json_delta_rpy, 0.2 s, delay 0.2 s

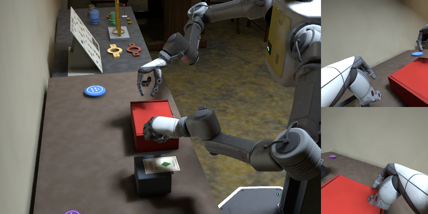R 590 -72 147, 10 40 -91, 98 12 16, 12, tips 15 30 134, 17 70 135, 7 47 79, -11 44 70. L 570 200 123, 32 -42 -85, -92 10 -39, 22, tips 14 -24 134, 16 -78 136, 7 -47 80, -11 -43 71. Base. Camera 585 1376 948, -3 -86 -51, -100 3 1

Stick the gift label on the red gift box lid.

{"right": {"position": {"x": 0.4, "y": -1.3, "z": 1.0}, "rotation": {"roll": -0.1, "pitch": 0.3, "yaw": 0.4}, "grip": 0.16}, "left": {"position": {"x": -21.4, "y": 7.8, "z": 2.4}, "rotation": {"roll": 2.6, "pitch": -5.7, "yaw": 4.3}}}
